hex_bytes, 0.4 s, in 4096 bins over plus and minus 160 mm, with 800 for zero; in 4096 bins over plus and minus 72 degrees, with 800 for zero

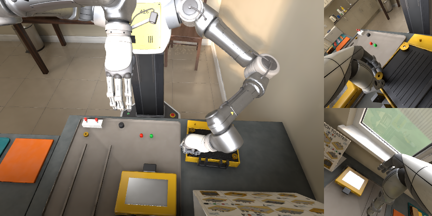R -95 393 392, 0 100 0, -4 0 -100, 104, tips 9 -10 133, 25 112 135, 7 113 135, -11 113 131. L 129 770 394, -1 100 -1, 90 0 -44, 17, tips 16 -33 134, 26 -67 136, 7 -66 135, -11 -45 64. Base. Camera 836, 0 77 64, 100 0 0

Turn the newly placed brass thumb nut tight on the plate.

7FD8038018008008000008008008008008008008008008008008008008008017E78037FCBB5D9D80183280E8047C38147FE7E48178008017F37FF801801
